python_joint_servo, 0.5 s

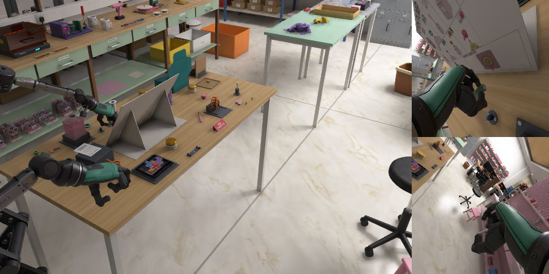R joints 100 85 -81 121 79 -52 11, 498 -282 340, 32 -4 -95, 84 47 27, 24, tips 16 20 106, 17 74 108, 6 43 74, -10 40 66, -22 39 60. L joints 62 85 -86 76 95 -21 -22, 470 612 49, 7 24 -97, -99 12 -4, 5, tips 18 -32 106, 19 -60 108, 7 -44 65, -10 -42 58, -21 -41 53. Torso joints 312. Base. Camera 541 -1084 1004, 20 82 -53, 97 -24 0
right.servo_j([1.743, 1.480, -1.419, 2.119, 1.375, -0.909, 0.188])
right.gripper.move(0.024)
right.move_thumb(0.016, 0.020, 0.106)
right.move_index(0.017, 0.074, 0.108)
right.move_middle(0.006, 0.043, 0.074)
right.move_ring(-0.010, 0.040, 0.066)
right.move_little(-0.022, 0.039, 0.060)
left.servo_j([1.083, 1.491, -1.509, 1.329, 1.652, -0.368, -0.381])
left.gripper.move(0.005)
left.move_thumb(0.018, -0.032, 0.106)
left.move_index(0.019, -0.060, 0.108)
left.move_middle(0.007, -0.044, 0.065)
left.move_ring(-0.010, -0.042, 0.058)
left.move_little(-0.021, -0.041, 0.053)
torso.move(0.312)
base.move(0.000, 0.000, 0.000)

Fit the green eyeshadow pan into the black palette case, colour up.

right.servo_j([1.742, 1.478, -1.420, 2.117, 1.375, -0.908, 0.187])
right.move_thumb(0.016, 0.019, 0.106)
left.servo_j([1.085, 1.890, -1.433, 1.952, 1.555, -0.286, -0.305])
left.gripper.move(0.000)
left.move_thumb(0.018, -0.038, 0.104)
left.move_index(0.020, -0.052, 0.104)
left.move_middle(0.007, -0.044, 0.064)
left.move_ring(-0.010, -0.043, 0.056)
left.move_little(-0.021, -0.042, 0.052)
